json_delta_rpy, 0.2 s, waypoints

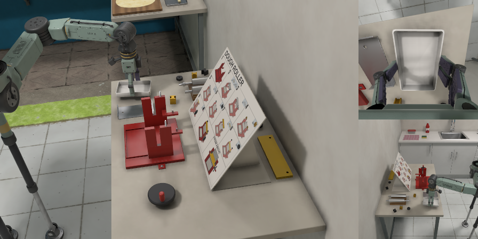R 639 289 38, 0 0 -100, -1 100 0, 90. Base. Camera 910 -1020 889, -5 78 -62, 100 3 -5

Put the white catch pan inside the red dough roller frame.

{"arm": {"position": {"x": 1.9, "y": -10.8, "z": 47.0}, "rotation": {"roll": 0.0, "pitch": 0.0, "yaw": -3.0}, "grip": 0.70}}
